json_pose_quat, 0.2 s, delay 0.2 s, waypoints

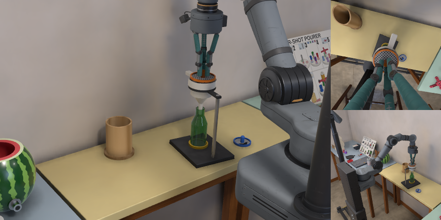R 620 -150 286, 0 -1 -100, 81 -58 0, 12. Base. Camera -461 853 813, 71 -56 -41, -61 -79 3
{"arm": {"position": [0.620, -0.150, 0.286], "rotation": [0.003, 0.889, 0.458, -0.001], "gripper": 0.012}, "base": [0.000, 0.000, 0.000]}

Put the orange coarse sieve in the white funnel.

{"arm": {"position": [0.620, -0.150, 0.278], "rotation": [-0.001, 0.887, 0.462, 0.000], "gripper": 0.007}}
